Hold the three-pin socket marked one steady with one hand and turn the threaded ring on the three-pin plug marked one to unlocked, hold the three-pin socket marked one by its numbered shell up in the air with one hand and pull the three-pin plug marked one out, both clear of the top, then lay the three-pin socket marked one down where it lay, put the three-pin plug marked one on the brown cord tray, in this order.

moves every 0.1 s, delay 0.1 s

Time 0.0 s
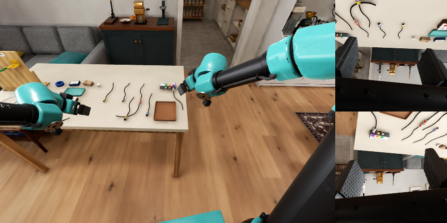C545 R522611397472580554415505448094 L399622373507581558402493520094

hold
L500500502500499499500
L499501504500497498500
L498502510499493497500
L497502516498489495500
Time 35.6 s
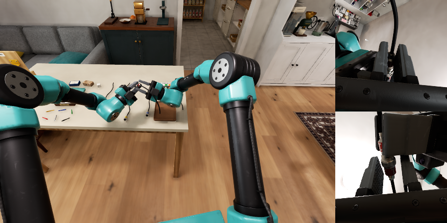C545 R461611404414450509455568442029 L461617415563474574447417516014

R503500502491511520487
R502500501495505510500
R500500500498502504500
hold
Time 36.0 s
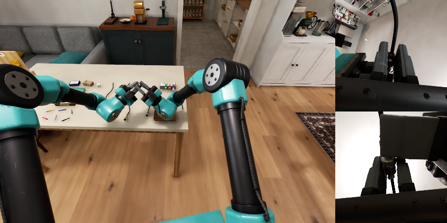C545 R462611405430433526433547442018 L461617415563474574447417516014

hold
R500500500500500500497
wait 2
R500501499503497495500
R499501499506494488500
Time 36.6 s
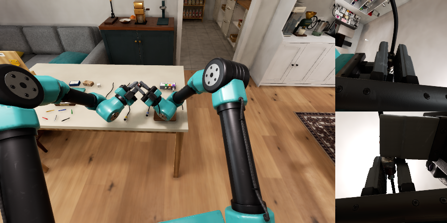C545 R461611405430433526433547442018 L461617415563474573447417516014

R498502498511489479500
R498503497515484470500
R499504497517482464500
R499504497518481463500
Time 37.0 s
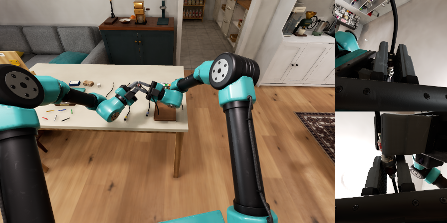C545 R461612404408461499468577444018 L461617415562474574447417516014

R499505497519481463500
R500505498519482463500
R501504498519482463500
R502504499519481463500
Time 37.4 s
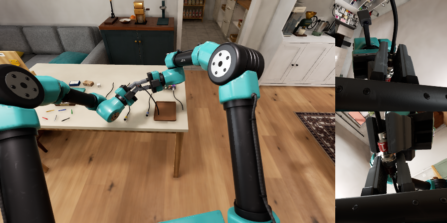C545 R461614403407521469531590469018 L461617415562474574447417515014

R502504499519481462500
R503505499519480462500
R503504499519480461500
R504505500519480460500
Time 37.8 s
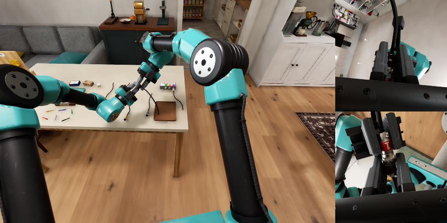C545 R462616403447575461579560508018 L461617415562474574447417515014

R504504500520479460500
R505504500519479461500
R505504500518481463500
R504503500513486472500
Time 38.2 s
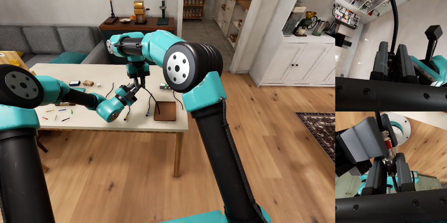C545 R464616404509598481590500544018 L461618415563474573447417516014

R503503500508491481500
R503504499503495490500
R502504498500498497511
R501503498496503505500
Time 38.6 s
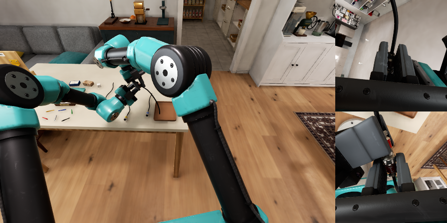C545 R465616404534594496580473553018 L461618415563474573448416516014

R499503498492508513500
R497501497486513525500
R496500497481518537500
R496498498479521542500
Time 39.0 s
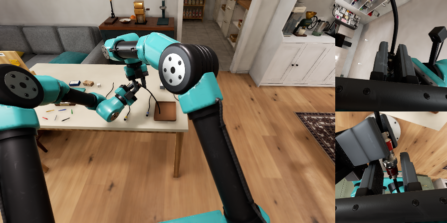C545 R464617403505597478591504542029 L461617415563474574447417516014

R495497499478522543500
R495496499479521542500
R496496500480520540500
R498496500480520540500
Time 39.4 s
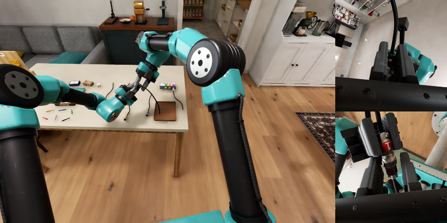C545 R462616403440570461575566503029 L461617415563474574447417516014

R498496501480519539500
R499495502481519538500
R499496501481519538500
R500496501481519538500
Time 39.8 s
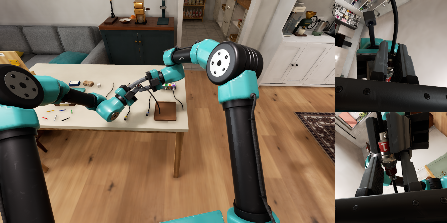C545 R461614403405514472523591465029 L461617415563474574447417516014

R501496502481519538500
R502496503481519538500
R503497504481519539500
R503498504483518535500
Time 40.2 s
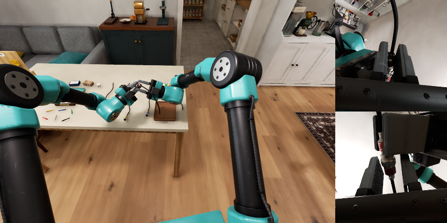C545 R461611404410456504462573443029 L461617415563474574447417516014

R503499502488513525500
R502500501493508515487
hold
hold
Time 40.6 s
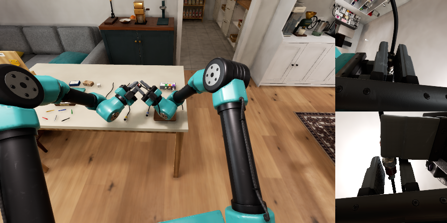C545 R462611405431433526433547443021 L461617415563474574447417516014

hold
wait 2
R500500499502497495500
R499501498506494489500
R498502497511489479500
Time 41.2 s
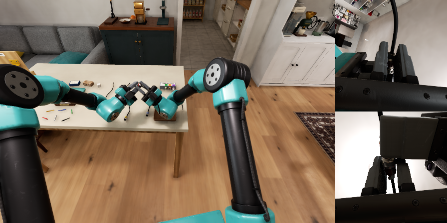C545 R461611405427436522437552442018 L461617415563474573447417516014

R498503497515484469500
R499503497518482464500
R499504497519481462500
R499504497519481462500
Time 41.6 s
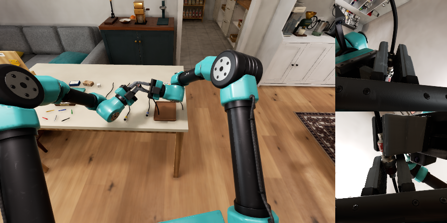C545 R461613404404475490483584448019 L461617415562474574447417516014

R500504498519481462500
R501504498519481463500
R501504498518482463500
R502504499519481462500
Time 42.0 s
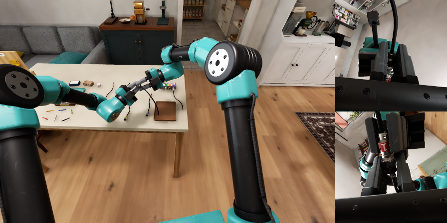C545 R461615403414536464545586478018 L461617415562474574447417516014

R503504499519480462500
R503505499519480461500
R503505499520480460500
R504504500520479460500
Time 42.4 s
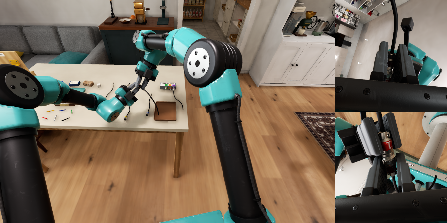C545 R463616403462585463586547518019 L461618414563474573447417515014

R505503500519480461497
R505504501518481463500
R504503501514485471500
R503503500508491481500
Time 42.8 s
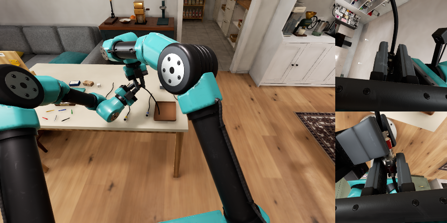C545 R465616404522597488586487549018 L461617415563474573447417516014

R502503499504496490500
R501503499501499496509
R501503499499500499500
hold
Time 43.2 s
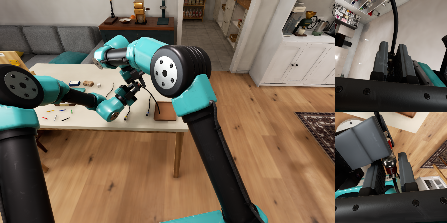C545 R465616404535594495580473553027 L461617415563474574447417516014

hold
hold
hold
R500497498494502500500
R500494496487505499500
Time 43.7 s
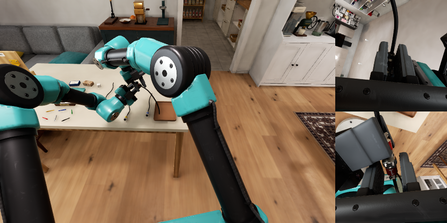C545 R465616404535593493581474553027 L461617415563474574447417516014

R500493497485506498500
R500494497487505498500
R501496498
R501499500498501499500
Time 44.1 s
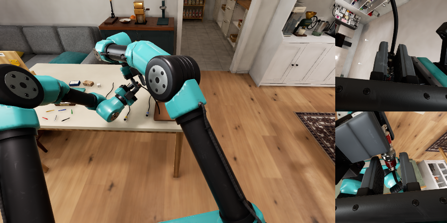C545 R465614402535589473584482551027 L461617415563474574447417516014

R500500500
hold
hold
R500500500500500500473
hold
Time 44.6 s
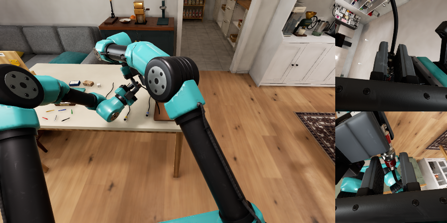C545 R465614402536589472584482551027 L461617415563474574447417516014

hold
hold
hold
R501499499
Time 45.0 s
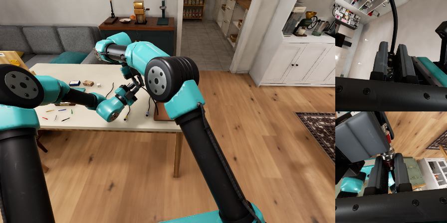C545 R465614402536589472584482551014 L461617415563474574447417516014

R502498498
R503497495
R504496492
R505495490
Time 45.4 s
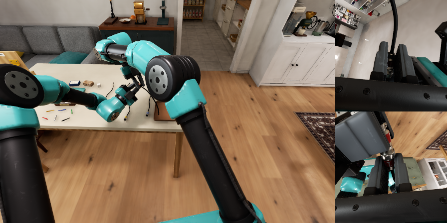C545 R466613401536589472584482551014 L461617415563474574447417516014

R505494490
R504495491
R503497494
R502498497
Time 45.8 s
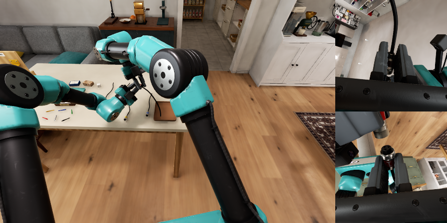C545 R468611397536589472584482551013 L461617415563474574447417516014

hold
hold
hold
R501502502
R503504504500500501500 L501501501500502501500
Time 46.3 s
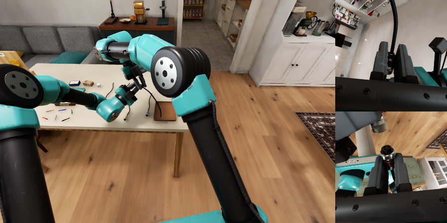C545 R468610396536589472584482551013 L461617415563474574447417516014

R507508507501499503500 L504505502501506503500
R511512510501499504500 L507509502502511505500
R515517513502499505500 L510513503502516508500
R518521516503499506500 L512519504502520512500
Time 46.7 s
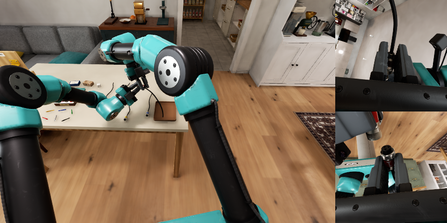C545 R471614399533591473584484551013 L463619415570476567452414519014

R521522518503499506500 L512525506501524517500
R521523519503499506500 L510531507501527522500
R522523519503498506500 L506534509501526526500
R522524519504498506500 L502537511501525528500
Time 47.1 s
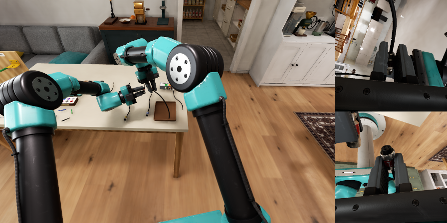C545 R480624407525594477585490552013 L467630417593494537483406528014

R522523518504499506500 L498537514501522530500
R522524518504498506500 L495537517502519532500
R523523518504498506500 L492535519503516533500
R523523517505499506500 L489534522504514534500
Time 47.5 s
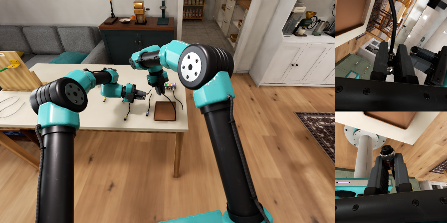C545 R490634415517597483584495554013 L467646423593536504534409523014

R522522516505499506500 L487530526506511535500
R521520516504498505500 L485527529508508536500
R519518514504498504500 L484522531510506535500
R518517513504499503500 L485518532511504533500
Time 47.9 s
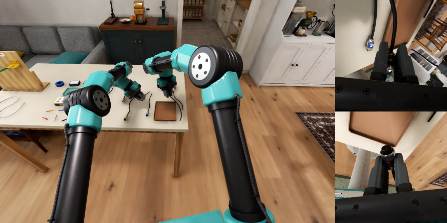C545 R499644422509599490583499556013 L461659435563578495578438507014

R516515511504499503500 L486512530512502530500
R515514510503499503500 L488508527512501526500
R513512508503499503500 L491506522511501521500
R512511508503499502500 L494507518509500517500
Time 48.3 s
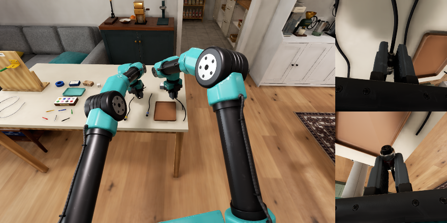C545 R507651427504600495582499557013 L454665448523597508597477496014

R509509507502499502500 L496510513507500513500
R508508505502499502500 L497514510506500509500
R506506504 L499519505503500505500
R504503503501500501500 L500522501501500502500
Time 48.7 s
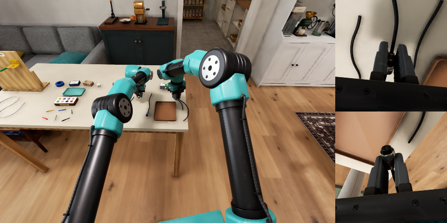C545 R511655430501600499581500559013 L452669454503598520600498494014

R502502502 L500520500
R502501501 L500515500
R501501500 L500511500
L500507500
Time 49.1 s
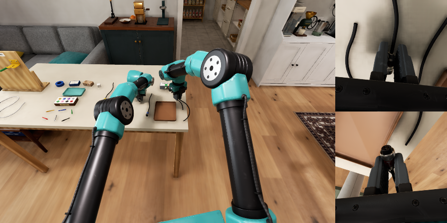C545 R513656431500600500581500559013 L452677455501598521600500494014

L500504500
hold
hold
L500501500500500500510
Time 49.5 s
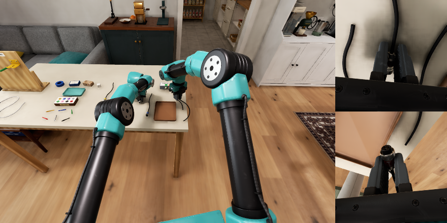C545 R513656431500600500581500559013 L452679455501598521600500494014

L500501500500500500504
hold
hold
hold
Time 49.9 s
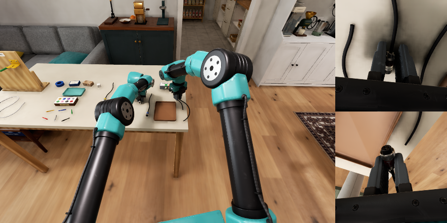C545 R513656431500600500581500559013 L452679455501598521600500494018

hold
L499501500500500500507
hold
hold
hold
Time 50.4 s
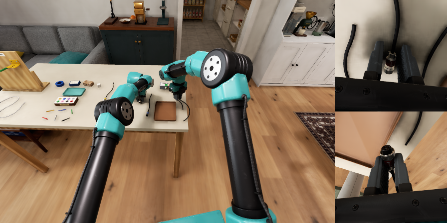C545 R513656431500600500581500559013 L452679455501598521600500494025

R500500500
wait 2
L501495500
L501488500
L499476500
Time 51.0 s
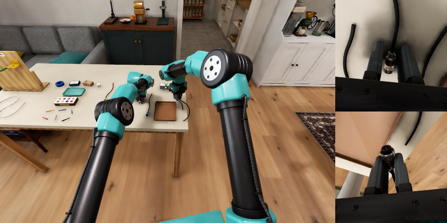C545 R513656431500600500581500559013 L452679454501598520600500494025

L497469500501500500500
R500500500 L492466500503499501500
L486470500505499502540
R498501500 L480473498508498502540
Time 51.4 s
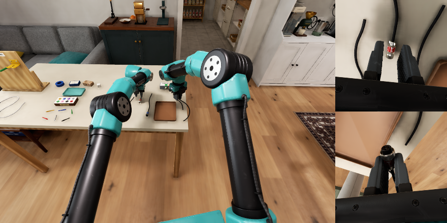C545 R513656431500600500581500559013 L450666455501597523600501495025

R494503500 L476474494510498502540
R482510500 L476473489511499501540
R469517500 L478472485511501500536
R462522500 L483476482510502499500
